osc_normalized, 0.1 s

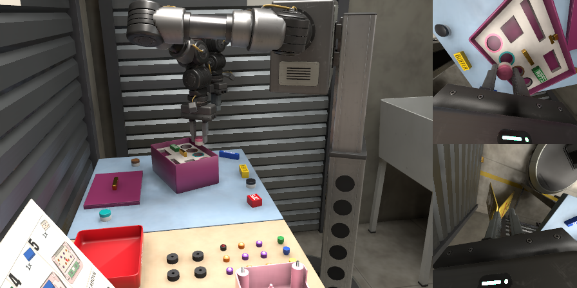R 461 -280 133, 0 0 -100, -84 54 0, 19. L 369 179 140, 1 -1 -100, 100 -7 1, 31. Base. Camera -83 1327 553, 30 -89 -33, -95 -32 -2

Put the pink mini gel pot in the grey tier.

[0.000, 0.000, 0.000, 0.000, 0.000, 0.000, 0.66, -0.052, 0.062, -0.041, 0.004, 0.004, -0.062, 0.58, 0.000, 0.000, 0.000]
